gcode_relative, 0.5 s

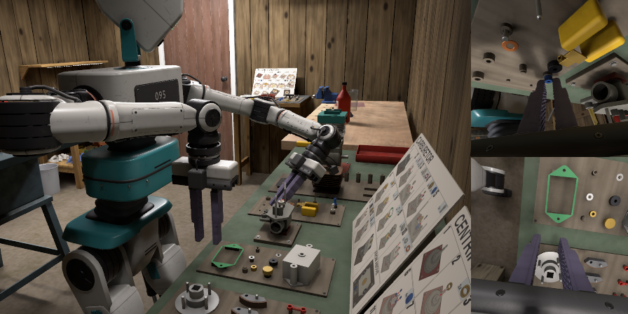R 385 -216 95, -1 0 -100, 100 3 -1, 30. L 426 141 27, -48 -51 -71, 73 -69 0, 12. Base. Camera 732 -863 480, -38 88 -28, 92 39 -3

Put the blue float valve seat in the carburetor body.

T2 G91 G1 X-0.1 Y0.0 Z21.4 A0.0 B0.0 C0.0 S6.8
